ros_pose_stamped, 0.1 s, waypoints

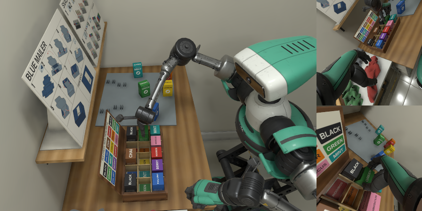R 527 -161 107, -1 -1 -100, -6 -100 1, 49, tips 15 13 124, 24 78 125, 6 77 126, -10 43 56, -22 42 51. L 377 297 243, 0 0 -100, -77 64 0, 60, tips 15 -9 125, 24 -84 126, 6 -84 125, -10 -40 66, -21 -39 59. Base. Camera 571 683 1026, -10 -73 -68, -99 14 -1
right_pose: {position: {x: 0.5266, y: -0.1612, z: 0.1070}, orientation: {x: 1.000, y: -0.030, z: -0.004, w: 0.006}}
right_gripper: {position: 0.0490}
right_thumb: {thumb_x: 0.0151, thumb_y: 0.0133, thumb_z: 0.1243}
right_index: {index_x: 0.0236, index_y: 0.0776, index_z: 0.1250}
right_middle: {middle_x: 0.0063, middle_y: 0.0770, middle_z: 0.1255}
right_ring: {ring_x: -0.0101, ring_y: 0.0426, ring_z: 0.0558}
right_little: {little_x: -0.0221, little_y: 0.0421, little_z: 0.0507}
left_pose: {position: {x: 0.3766, y: 0.2969, z: 0.2429}, orientation: {x: 0.423, y: -0.906, z: -0.001, w: 0.000}}
left_gripper: {position: 0.0598}
left_thumb: {thumb_x: 0.0153, thumb_y: -0.0091, thumb_z: 0.1246}
left_index: {index_x: 0.0240, index_y: -0.0841, index_z: 0.1255}
left_middle: {middle_x: 0.0064, middle_y: -0.0838, middle_z: 0.1253}
left_ring: {ring_x: -0.0100, ring_y: -0.0402, ring_z: 0.0660}
left_little: {little_x: -0.0213, little_y: -0.0388, little_z: 0.0592}
base: {forward: 0.0000, left: 0.0000, turn_left: 0.000}

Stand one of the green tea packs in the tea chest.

right_pose: {position: {x: 0.5259, y: -0.1604, z: 0.1026}, orientation: {x: 1.000, y: -0.029, z: -0.003, w: 0.006}}
right_gripper: {position: 0.0520}
right_thumb: {thumb_x: 0.0151, thumb_y: 0.0121, thumb_z: 0.1243}
right_index: {index_x: 0.0237, index_y: 0.0795, index_z: 0.1251}
right_middle: {middle_x: 0.0064, middle_y: 0.0790, middle_z: 0.1257}
right_ring: {ring_x: -0.0106, ring_y: 0.0421, ring_z: 0.0564}
right_little: {little_x: -0.0217, little_y: 0.0421, little_z: 0.0505}
left_pose: {position: {x: 0.3763, y: 0.2968, z: 0.2431}, orientation: {x: 0.418, y: -0.908, z: 0.000, w: 0.002}}
left_gripper: {position: 0.0600}
left_thumb: {thumb_x: 0.0151, thumb_y: -0.0092, thumb_z: 0.1246}
left_index: {index_x: 0.0240, index_y: -0.0839, index_z: 0.1256}
left_middle: {middle_x: 0.0064, middle_y: -0.0831, middle_z: 0.1253}
left_ring: {ring_x: -0.0102, ring_y: -0.0401, ring_z: 0.0652}
left_little: {little_x: -0.0211, little_y: -0.0387, little_z: 0.0591}
base: {forward: 0.0004, left: 0.0001, turn_left: 0.001}
